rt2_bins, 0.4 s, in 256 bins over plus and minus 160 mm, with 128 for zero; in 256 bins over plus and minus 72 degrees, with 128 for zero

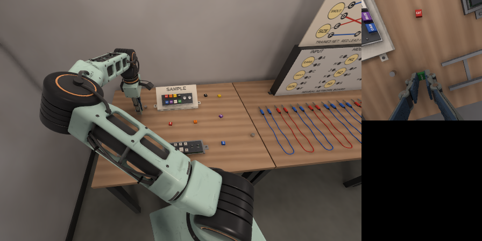R 590 120 87, 1 1 -100, -95 31 -1, 17. Base. Camera -8 109 665, 61 -22 -77, -34 -94 0

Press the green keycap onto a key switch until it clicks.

0 41 77 128 128 128 132 238 128 128 128
